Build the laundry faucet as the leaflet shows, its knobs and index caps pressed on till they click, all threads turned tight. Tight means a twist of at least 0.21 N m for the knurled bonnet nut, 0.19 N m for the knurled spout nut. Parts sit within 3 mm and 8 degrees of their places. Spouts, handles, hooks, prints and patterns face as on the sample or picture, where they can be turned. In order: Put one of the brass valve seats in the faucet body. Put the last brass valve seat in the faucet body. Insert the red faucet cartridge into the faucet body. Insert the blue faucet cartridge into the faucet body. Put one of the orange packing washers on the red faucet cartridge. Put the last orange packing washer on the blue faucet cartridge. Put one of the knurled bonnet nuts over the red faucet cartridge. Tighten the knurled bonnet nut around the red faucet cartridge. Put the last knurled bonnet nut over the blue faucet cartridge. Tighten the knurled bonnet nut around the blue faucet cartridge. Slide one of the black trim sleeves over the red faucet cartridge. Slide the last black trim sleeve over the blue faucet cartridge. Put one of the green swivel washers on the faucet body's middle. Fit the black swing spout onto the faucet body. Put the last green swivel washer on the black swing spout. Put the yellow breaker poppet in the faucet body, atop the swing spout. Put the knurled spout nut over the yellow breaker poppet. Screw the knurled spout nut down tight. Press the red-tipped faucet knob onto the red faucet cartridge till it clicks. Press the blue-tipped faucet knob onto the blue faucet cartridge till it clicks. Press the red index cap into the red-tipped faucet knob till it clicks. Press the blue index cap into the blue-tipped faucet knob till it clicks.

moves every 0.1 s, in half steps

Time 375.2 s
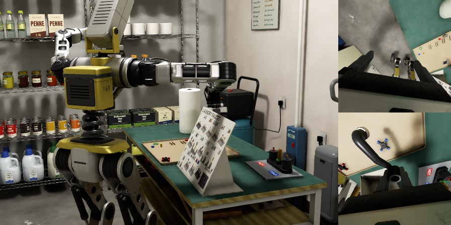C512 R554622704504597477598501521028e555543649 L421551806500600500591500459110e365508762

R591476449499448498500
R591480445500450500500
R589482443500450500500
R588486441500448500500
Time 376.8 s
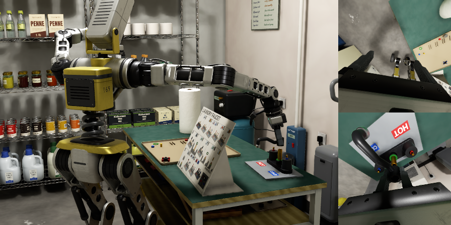C512 R616622661524597498510500600028e549545620 L421551807500600500591500459110e365508762

hold
R498502501
R500502500
R500502500
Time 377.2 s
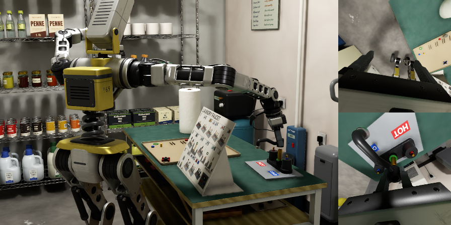C512 R616623662524597498510500600028e549545620 L421551806500600500591500459110e365508762

hold
hold
hold
R500508500
R500516500
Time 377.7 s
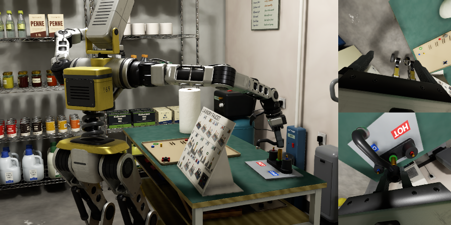C512 R616624662524597498510500600028e549545621 L421551806500600500591500459110e365508762

R500516500
R500512500500498500500
R500510500
R500508500
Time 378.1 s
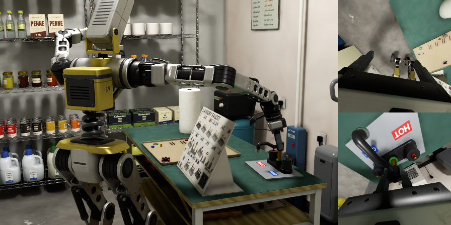C512 R616627662524597498509500600028e550545622 L421551806500600500591500459110e365508762

R500506500
hold
hold
hold
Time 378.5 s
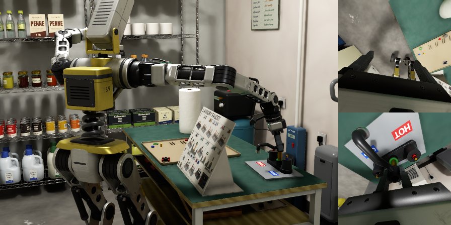C512 R616628662524597498509500600028e550545622 L421551806500600500591500459110e365508762

R500510500
R500520500
R500528500
R500532500
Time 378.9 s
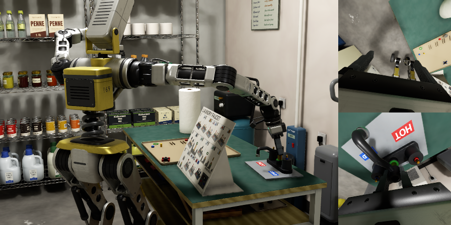C512 R616632662524597498509500600028e550546624 L421551806500600500591500459110e365508762

R500528500
R500522500
R500516500
R500510500
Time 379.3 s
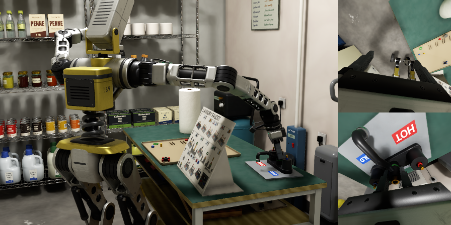C512 R616637662524597498509500600028e551547627 L421551806500600500591500459110e365508762

R500504500
hold
R500502500
hold
R500502500500500500513
hold
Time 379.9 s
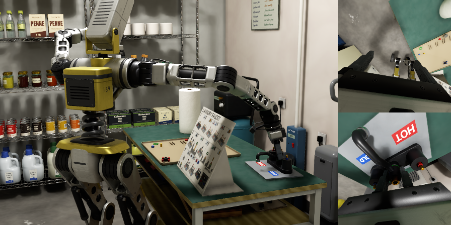C512 R616637662524597498509500600041e551547627 L421551806500600500591500459110e365508762

hold
hold
R500498500
R500486500500502500500
R498470501500504500500
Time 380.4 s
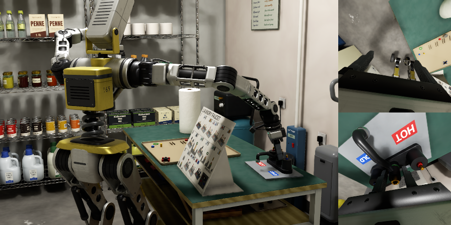C512 R615636662524597498509500600041e551547626 L421551807500600500591500459110e365508762

R490448506500510500500
R480432512499516503500
R462426526500520504500
R442432540500524504500
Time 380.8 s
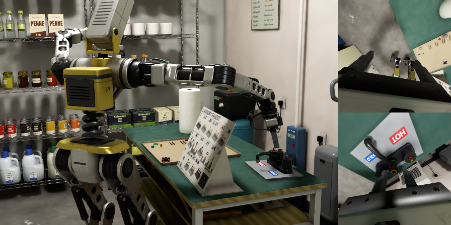C512 R611623665522597496520500598041e549545620 L421551806500600500591500459110e365508762

R430444550500526504500
R422458557502526503500
R420470561502526503500
R419478563500526504500
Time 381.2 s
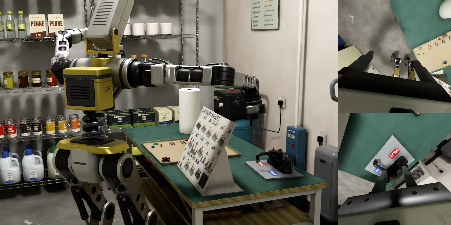C512 R594612676519598492539499592041e548544619 L421551806500600500591500459110e365508762

R417486567501526506500
R418490569503526505500
R417494567503528505500
R417496567502528503500
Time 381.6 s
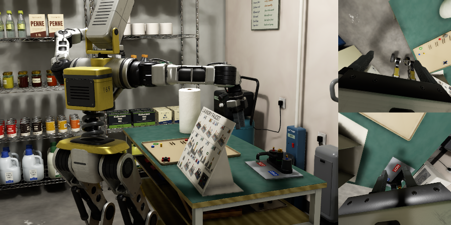C512 R575610691514599491557500582041e551544626 L421551806500600500591500459110e365508762

R418498569502526503500e515490556 Le500500500
R421500569503526505500
R421502569505528504500
R417506567502526503500
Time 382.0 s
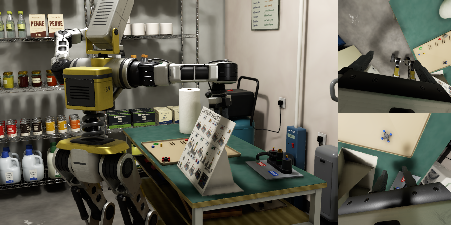C512 R557610706510599490572500569041e555542640 L421551806500600500591500459110e365508762

R418506569502526503500
R421508569504526502500
R420510568504528502500e495500580
R420512568504528502500e493500581
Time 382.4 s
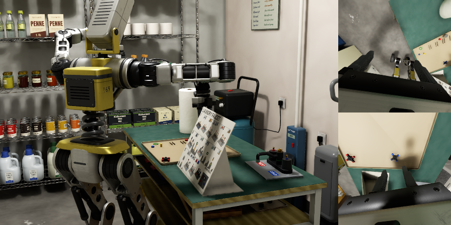C512 R539611720506599490585500553041e555543658 L421551806500600500591500459110e365508762

R421512569504526502500e487502583
R421514569504526502500e481506584
R420516568505526501500e474510584
R420518568505526501500
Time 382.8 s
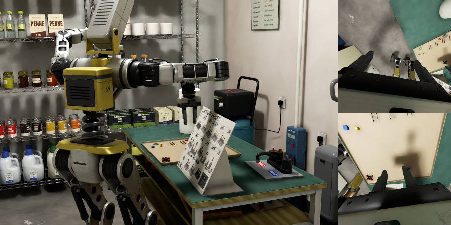C512 R521614735503600492594500535041e550544677 L421551807500600500591500459110e365509762

R420522568505526501500
R421526567504526502500
R422526564504526502500
R422530564505526501500
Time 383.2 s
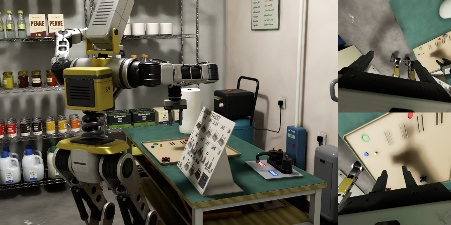C512 R503620750501600494599500516041e541548694 L421551807500600500591500459110e365508762

R424536563504526500500
R424542560504526500500
R428552555504526500500
R436562548504526500500
